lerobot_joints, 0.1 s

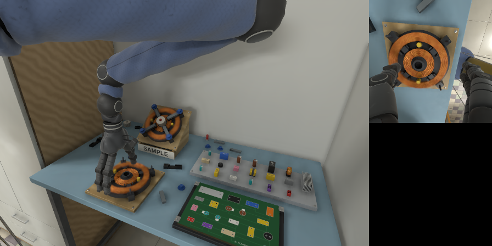R joints 94 33 -122 133 -67 -17 -4, 480 -170 82, 0 0 -100, -98 -18 0, 148, tips 0 -84 179, 15 87 179, -15 87 179. Torso joints 853. Base. Camera 87 -697 583, 76 48 -44, 54 -84 1
{"j1.pos": 93.6, "j2.pos": 32.6, "j3.pos": -121.8, "j4.pos": 133.2, "j5.pos": -67.1, "j6.pos": -17.4, "j7.pos": -3.8, "grip.pos": 97, "thumb_x.pos": 0.0, "thumb_y.pos": -84.1, "thumb_z.pos": 178.7, "index_x.pos": 15.2, "index_y.pos": 86.7, "index_z.pos": 179.0, "middle_x.pos": -15.2, "middle_y.pos": 86.6, "middle_z.pos": 178.7, "t1.pos": 852.9, "forward.pos": 0.0, "left.pos": 0.0, "turn_left.pos": 0.0}

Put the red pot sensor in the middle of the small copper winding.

{"j1.pos": 93.6, "j2.pos": 32.6, "j3.pos": -121.8, "j4.pos": 133.2, "j5.pos": -67.2, "j6.pos": -17.4, "j7.pos": -3.8, "grip.pos": 100, "thumb_x.pos": 0.0, "thumb_y.pos": -92.1, "thumb_z.pos": 176.4, "index_x.pos": 15.2, "index_y.pos": 90.5, "index_z.pos": 178.2, "middle_x.pos": -15.2, "middle_y.pos": 89.4, "middle_z.pos": 177.8, "t1.pos": 852.9, "forward.pos": 0.0, "left.pos": 0.0, "turn_left.pos": 0.0}
